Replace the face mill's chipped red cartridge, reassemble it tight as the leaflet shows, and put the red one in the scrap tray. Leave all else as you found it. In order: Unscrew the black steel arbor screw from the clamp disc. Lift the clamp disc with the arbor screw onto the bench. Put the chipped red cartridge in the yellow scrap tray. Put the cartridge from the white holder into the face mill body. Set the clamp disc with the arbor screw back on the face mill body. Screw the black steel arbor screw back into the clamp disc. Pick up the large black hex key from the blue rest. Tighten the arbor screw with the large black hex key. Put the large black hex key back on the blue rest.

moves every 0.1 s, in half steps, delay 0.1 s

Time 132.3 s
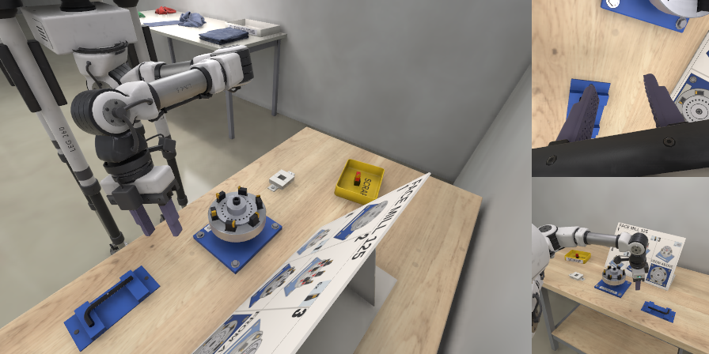C540 R454602327522596482594474478051e485553417

R403544444499546471500
R412542448500542472500
R425536457500534477500
R446528469500524484500
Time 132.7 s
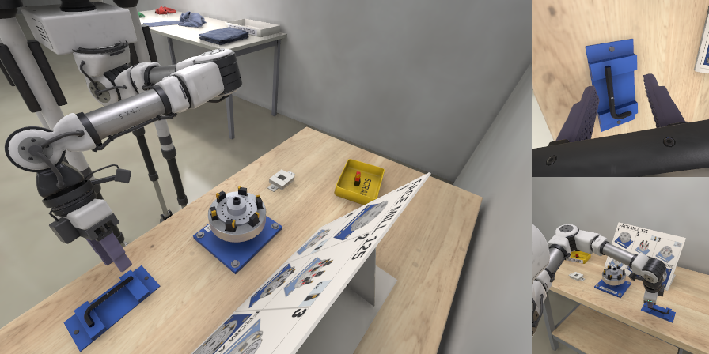C540 R437610317532591473578458454051e478551397

R464518480500516488500e481508460
R485510490e491508482
R495504496
hold
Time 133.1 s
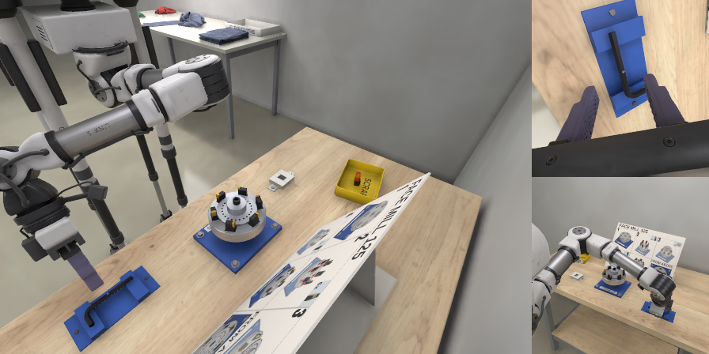C540 R427615311538587467565450443051e473552388

hold
hold
R503504498500500500465
R507510496
R512518493500498500500
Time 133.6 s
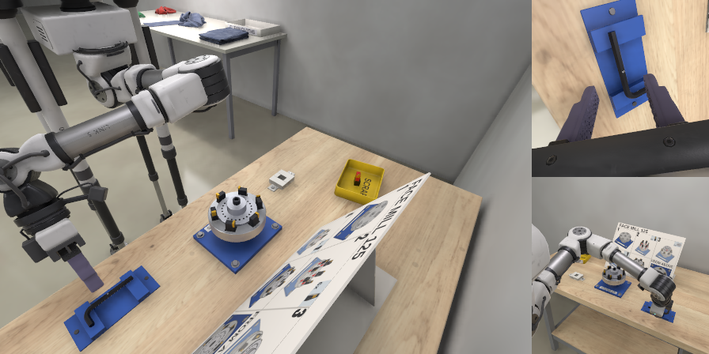C540 R428616311538587467565450443051e473552388

R515522493
R515526491
R514524492500498500500
R512522493
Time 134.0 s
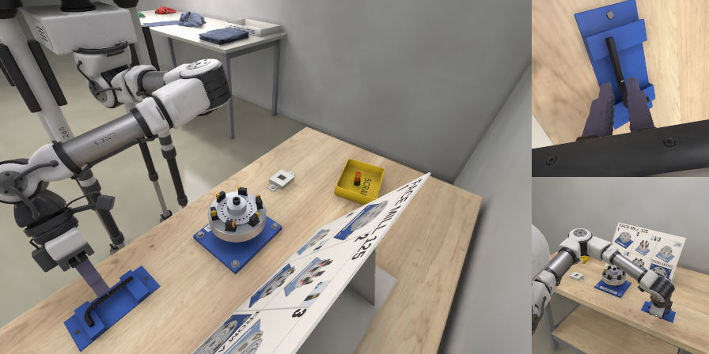C540 R430620309538587467566450443016e474554388

R508516493
R504510495
R502506499
R502504499
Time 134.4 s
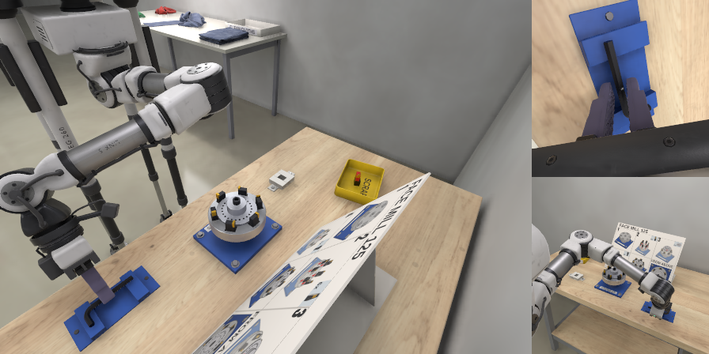C540 R432623308538587468566450444016e474555388

hold
hold
R500502500500500500485
hold
hold
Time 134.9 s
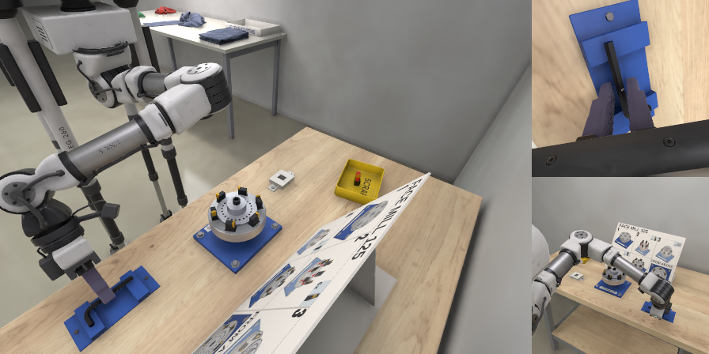C540 R432623308538587468566450444013e474556388

hold
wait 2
R500498500
R500492500
R502480499
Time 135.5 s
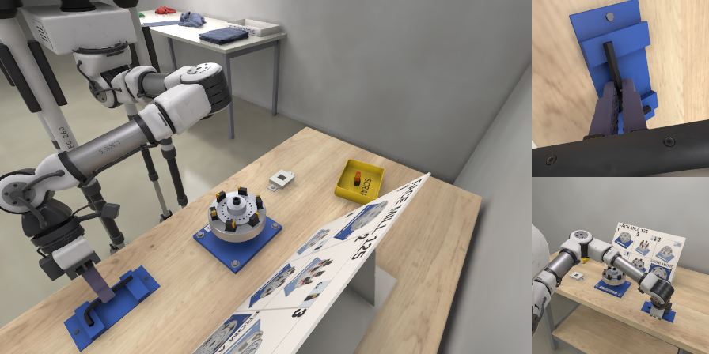C540 R432623308538587468566450444007e474556388

R503468501498498501500
R509458504492488502500
R515450510484474508500e513490525
R529448517472456512500e521498539
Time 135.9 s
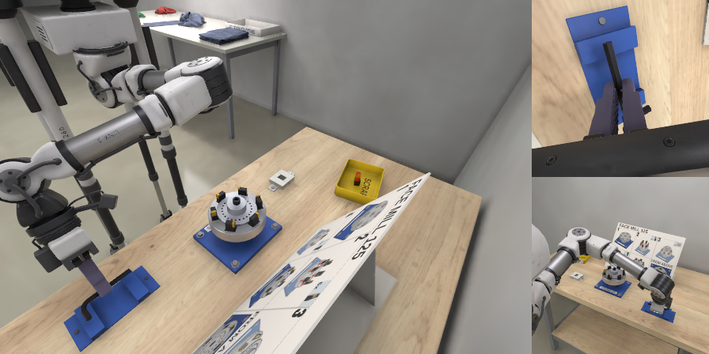C540 R433617308539586467569449449007e474553389

R541452525460438519500
R551458530450426526500
R556460534443418530500
R559462536440416532500e532532569
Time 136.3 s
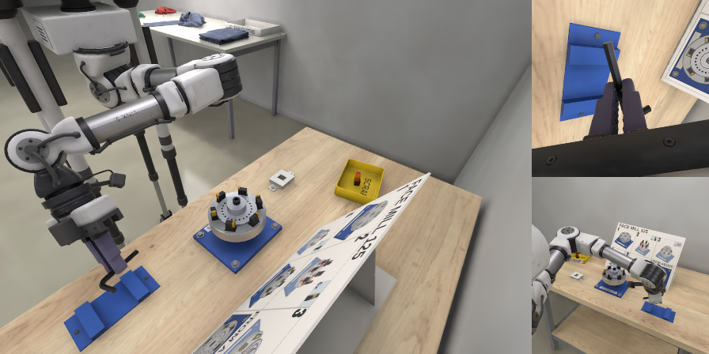C540 R441607313542581460589454499007e480553399

R559462536439416535500e529544567
R558462535436418537500e527552568
R558462535435420539500e522556566
R558460538433422540500e519566566
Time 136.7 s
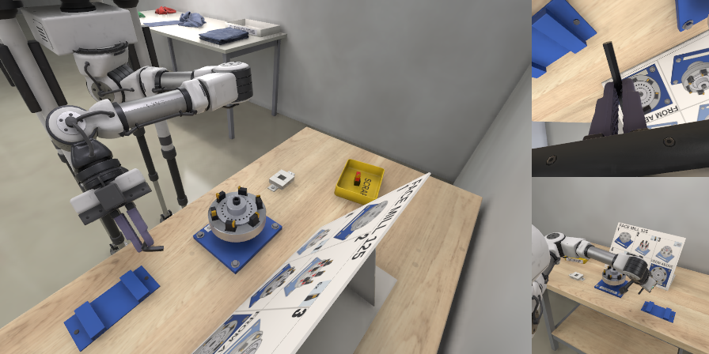C540 R452601320547575454581483556007e486561413

R558462538433424543500
R559460536431426544500
R559464536429430545500e504558568
R559460536427432546500e500552566
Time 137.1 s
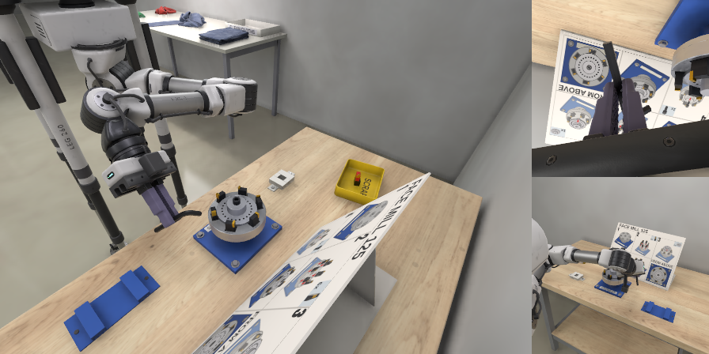C540 R465592328553565446532543584007e489575426

R558460538427436549500e493566558
R557460536425438550500
R557468536426442552500e481582546
R552478532434450545500e482558548
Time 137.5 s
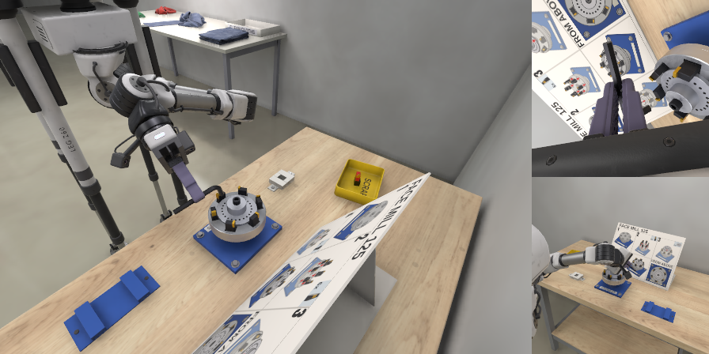C540 R477584335557555439477582553007e488589438

R542488526446460538500e483552541
R528502518462472526500
R515512510477484516500
R507516503490492506500
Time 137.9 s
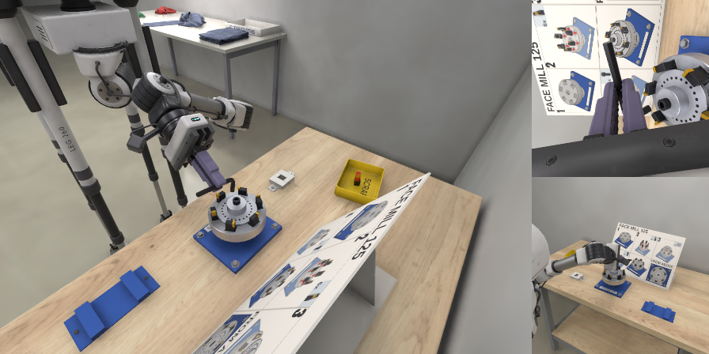C540 R484582340560549437449584517007e484600446

R503514501497498502500
R500510500
hold
R500500500500500500500
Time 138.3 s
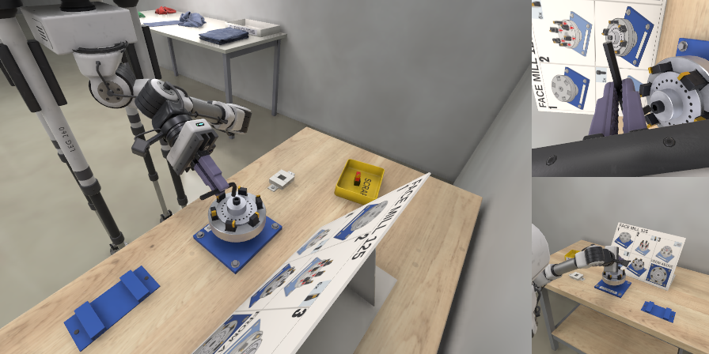C540 R485585340560548436446583511007e483604447

R500500500
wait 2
R503504501499498498500
R505508501497498499500
R504510500
R502508499
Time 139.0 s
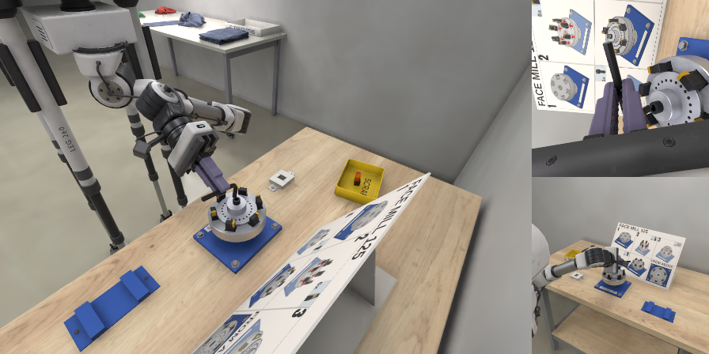C540 R486586340561547436446584510007e482605448

R500508500
R501508502
R500506500
R500504500
